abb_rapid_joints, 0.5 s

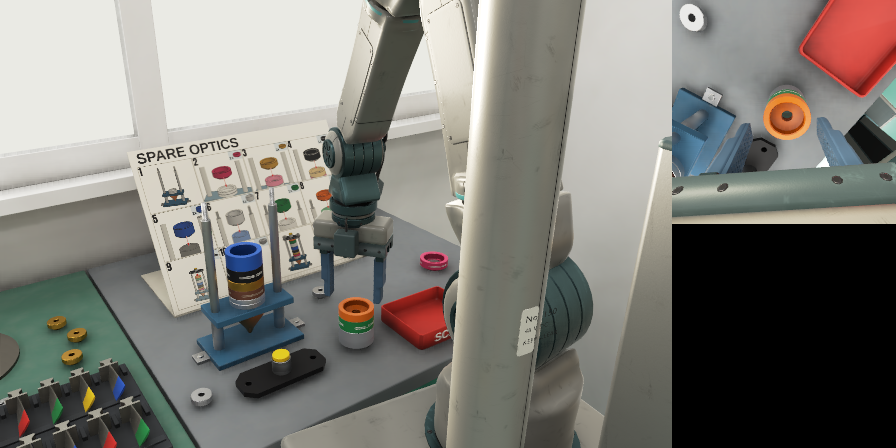R joints -13 12 -12 137 5 31 41, 389 11 95, 0 0 -100, -70 -71 0, 68. Torso joints 466. Camera -319 378 541, 83 -40 -39, -44 -90 -1
MoveAbsJ [-12.7,12.4,-11.8,136.9,5.3,31.0,41.3], vmax, fine, tool0;
g_MoveTo 68.2;
Set_torso [466.1];

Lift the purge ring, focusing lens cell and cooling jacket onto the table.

MoveAbsJ [-23.8,4.2,-6.9,126.2,0.9,49.7,60.9], vmax, fine, tool0;
